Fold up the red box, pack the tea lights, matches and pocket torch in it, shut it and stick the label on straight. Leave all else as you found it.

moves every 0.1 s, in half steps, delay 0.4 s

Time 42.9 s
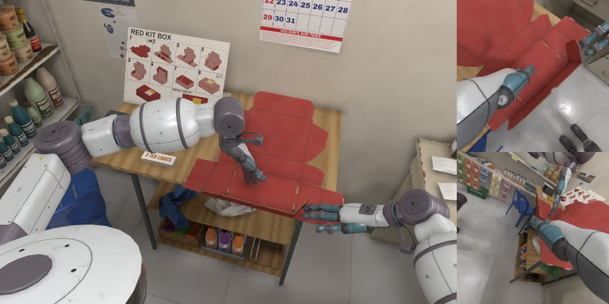C547 R582718378495600502416495554035t572628592i538677619m507689627e610666255 L506707400477578441455438435035t573372592i538322619m506311626e392664403

R601498476m500499501e501488476
R609502508
R601508544 Lm497518517
R586518568 L492530494
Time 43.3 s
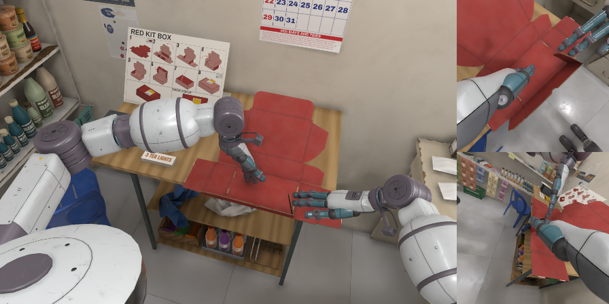C547 R583717381496600502416495554036t572628592i538677619m506691625e610666257 L506707400478578441455438435035t573372592i538322619m507311627e392664403

R566522589 L492530494
R550526603e478520618
R540530609e472512626
R534530611e462510627
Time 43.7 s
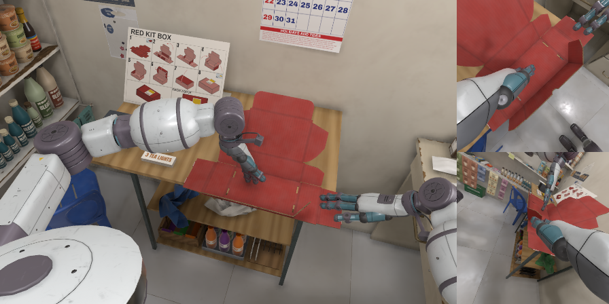C547 R604718383495600503416494554035t572628592i538677619m506690626e609668266 L506707400477578441455438435035t573372592i538322619m506310626e392664403

R521532606e456510626
R499532597
R464526569 Lm498518516
R436512536
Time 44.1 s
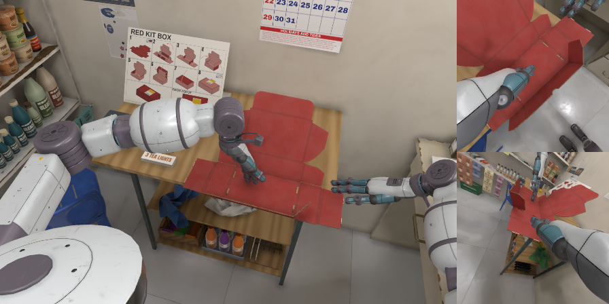C547 R615723406494600503416493554035t572628592i538677619m506690626e604672291 L506707400477578442455438435035t573372592i538322619m506310626e392664403

R438492490
R451474456e535488421 Lm497517515
R455466444e534482414
R447464447e528484426
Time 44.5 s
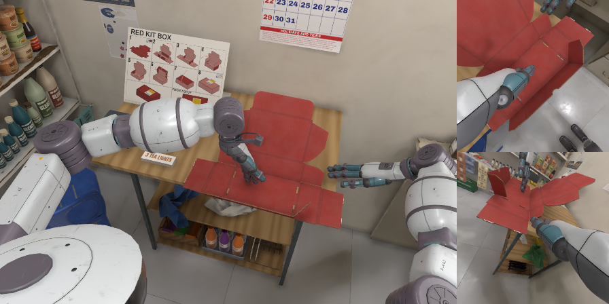C547 R609727420495600502416495554035t572628592i538677619m506690626e598674305 L506707400478578442455439435035t573372592i538322619m507311627e392664403

R439468452e522484433
R438476456
R438484472
R454492489 Lm497517516
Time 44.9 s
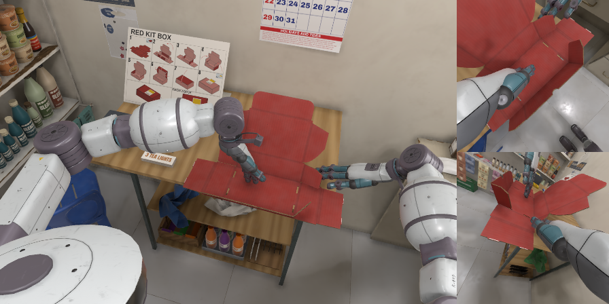C547 R600722411497600503416496555035t572628592i537677620m506690626e604671289 L506707400478578442455438435035t573372592i538322619m506311626e392664403

R512500490
R569502480m501501499
R594496459
R585492441500504500500e511486445
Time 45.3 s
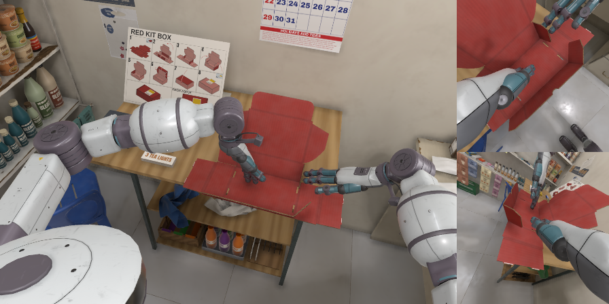C547 R587716403497600503416495555035t572628592i538677619m505689626e607670281 L506707400478578441455438435035t573372592i538322619m506310625e392664403

R558494420502512501500e516478414
R530502414502516501500e514478397
R511506445499512502500
hold
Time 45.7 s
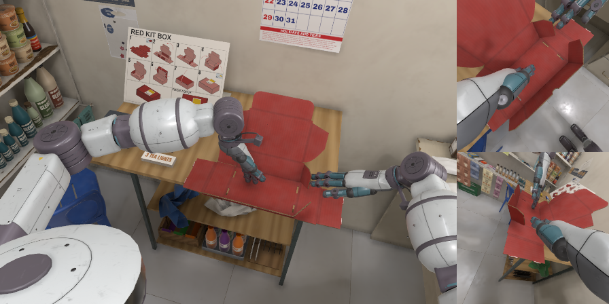C547 R600715397496600503416495554035t572628592i538677619m506690625e608669274 L506707400478578442455439435035t573372592i538322619m506311626e392664403

hold
hold
hold
hold
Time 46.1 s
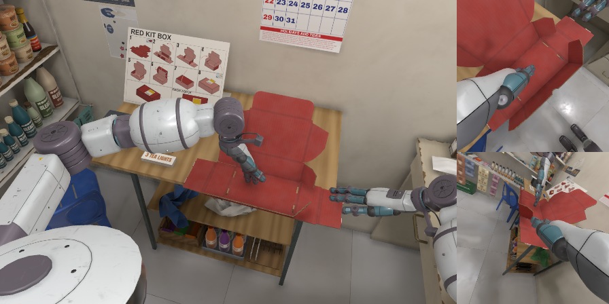C547 R605715382495600504421493562035t572628592i538677619m506690625e610666259 L506707400477578441455438435036t573372592i538322619m506310625e392664403

R504504502
R505506503 Lm497517517
hold
hold
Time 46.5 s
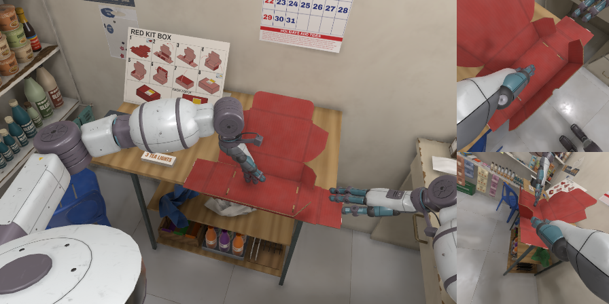C547 R605715383495600504421494561035t572628592i538677619m506690625e610666260 L506707400478578441455438435035t573372592i538322619m506310626e392664403

R499504497500502500500 Lm497515515
R488510462502514501500
R479518423502526501500 Lm497516515
R473522397504532502500 Lm497516515
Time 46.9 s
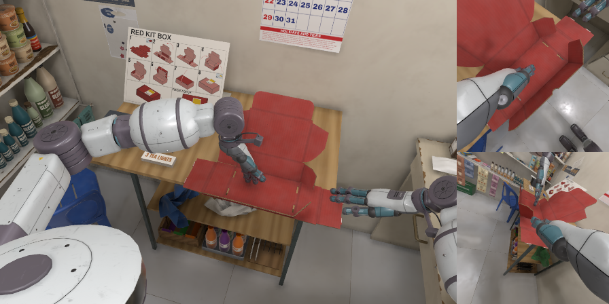C547 R606715383495600504421494561035t572628592i538677619m506690625e610666260 L506707400477578441455438435035t573372592i538322619m506310626e392664403

R469524396504534505500
R465530400506534506500 Lm497515514
R462538405506534506500 Lm498515514
R460552418511532508500e464456388
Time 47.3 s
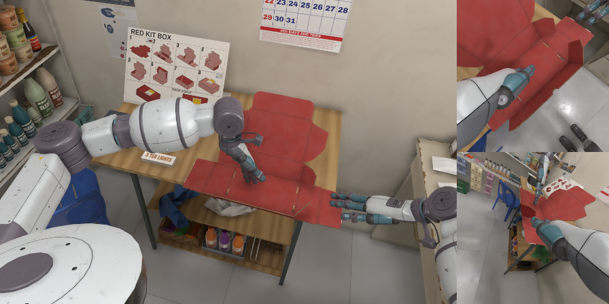C547 R603717372496600505430493571035t572628592i538677619m506690625e609661240 L506707400478578441455438435035t573372592i538322619m506311626e392664403

R461568432515530510500e466464414 Lm498517515
R470584459515524510500e479480446
R480590483511518508500
R489578517 Lm497518516
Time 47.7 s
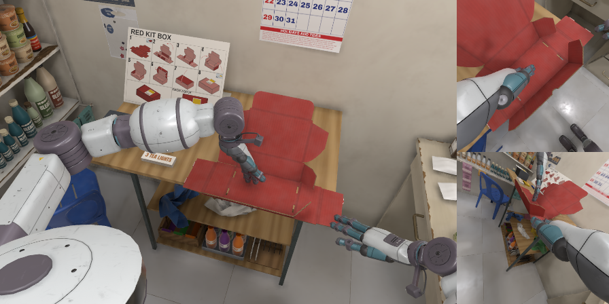C547 R595724352495599511449488585035t572628592i538677619m506690625e603650214 L506707400478578441455438435036t573372592i538322619m506310626e392664403

R495560540504502502500 Lm497518516
R497530562
R499500565 Lm497518516
R502460544 Lm497517516
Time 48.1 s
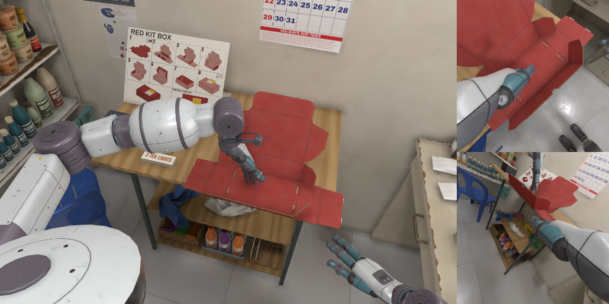C547 R589740345492597522465477591035t572628592i538677619m506690625e601649209 L506707400478578441455438435035t573372592i538322619m507310625e392664403

R505428521
R504412514500494500500 Lm497517516
R499412520500488500500
R491420529500482500500 Lm497519518
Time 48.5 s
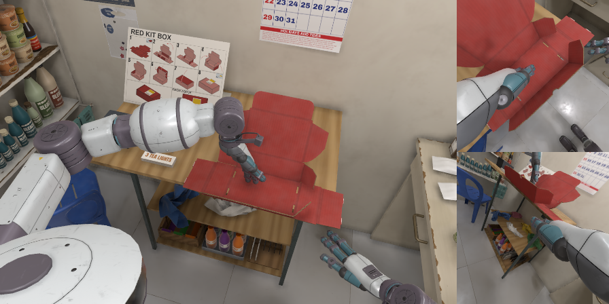C547 R588744356491597523465476591035t572628592i538677619m506690625e605654218 L506707400478578442455439435035t573372592i538322619m506311626e392664403

R482426538500478500500
R471436546499474502500 Lm497518517
R464446551499474502500m500501498
R456460554499474502500
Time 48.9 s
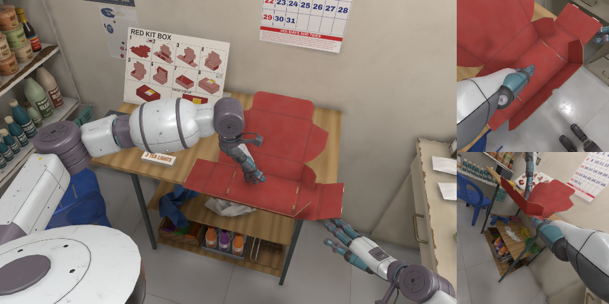C547 R588724360490597522458476588035t572628592i538677619m506689627e605652218 L506707400477578441455438435035t573372592i538322619m506310625e392664403

R449472554500476500500m500502497
R441486552496480498500i498500500m500502498
R433498546493484496500i496500500m501504496 Lm498518517
R428514537490492493500
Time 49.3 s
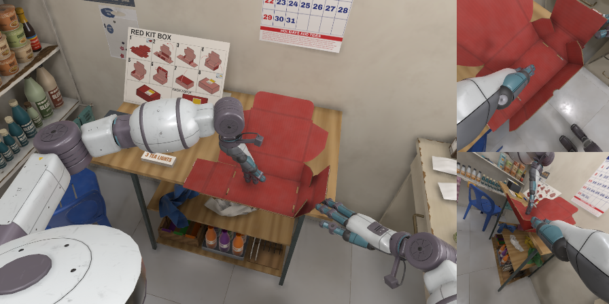C547 R580712369486597520443476578034t572628592i539677620m506688627e608657229 L506707400477578442455438435035t573372592i538322619m506311626e392664403

R430524529490498493500i494501499
R446526521492502494500m503502497e503510538
R468522513e501502523
R504506502498500499500
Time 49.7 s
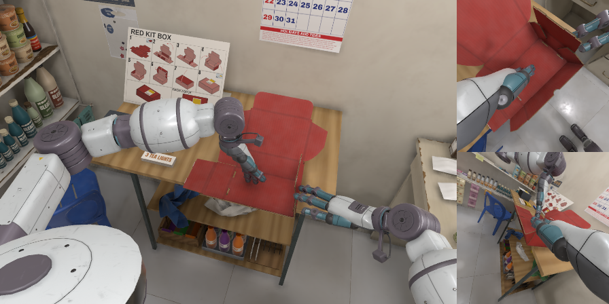C547 R567710377487598514433481571035t572628592i540677620m505689626e610662243 L506707400477578442455438435035t573372592i538322619m506310626e392664403

R532490492501500503500m502500500
R557478483504502505500i501500501
R568472475503506504500i501499501m501500501
R562460465496516498500i501499501m500498503
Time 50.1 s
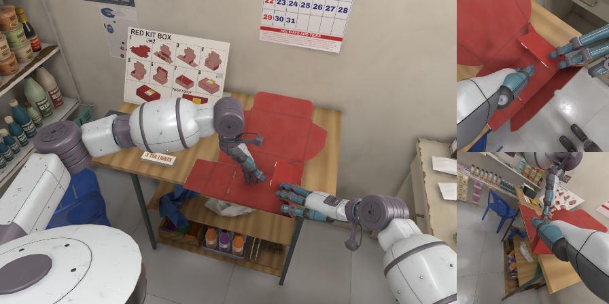C547 R560713380490599512433484573036t572628592i536678619m506691623e610663247 L506707400478578442455438435035t573372592i538322619m507310626e392664403

R551448459490524493500i501498501m499498503
R552446457485526490500 Lm497518517
R559450461483526489500i502503496m499499501
R564452464482526491500i501504495
